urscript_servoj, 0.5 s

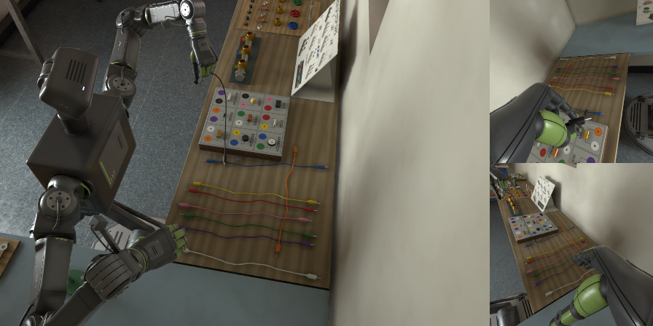R joints 72 74 -25 106 -52 97 -163, 322 -279 378, -31 38 -87, 77 64 1, 96, tips 15 -12 123, 21 106 124, 4 106 125, -13 107 122, -28 104 102. L joints 63 104 -32 114 136 -86 -22, 276 353 321, -13 -12 -98, -66 75 0, 1, tips 17 -36 124, 16 -59 125, 7 -45 62, -10 -43 56, -22 -42 51. Torso joints 395. Base. Camera 579 -639 1247, -8 58 -81, 99 16 2
servoj([1.2652, 1.2944, -0.4399, 1.8467, -0.9076, 1.6978, -2.8377]) # right
rq_move(0) # right
set_thumb([0.015, -0.012, 0.123]) # right
set_index([0.021, 0.106, 0.124]) # right
set_middle([0.004, 0.106, 0.125]) # right
set_ring([-0.013, 0.107, 0.122]) # right
set_little([-0.028, 0.104, 0.102]) # right
servoj([1.0930, 1.8095, -0.5547, 1.9949, 2.3693, -1.4999, -0.3764]) # left
rq_move(252) # left
set_thumb([0.017, -0.036, 0.124]) # left
set_index([0.016, -0.059, 0.125]) # left
set_middle([0.007, -0.045, 0.062]) # left
set_ring([-0.010, -0.043, 0.056]) # left
set_little([-0.022, -0.042, 0.051]) # left
set_torso([0.395])
set_base([0.000, 0.000, 0.0000])

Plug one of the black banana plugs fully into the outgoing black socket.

servoj([1.2461, 2.0301, -0.9696, 2.0077, 2.2764, -1.2635, -1.0125]) # left
rq_move(255) # left
set_thumb([0.017, -0.043, 0.122]) # left
set_index([0.017, -0.052, 0.123]) # left
set_middle([0.007, -0.045, 0.063]) # left
set_little([-0.021, -0.042, 0.052]) # left
set_base([0.000, 0.000, 0.0001])
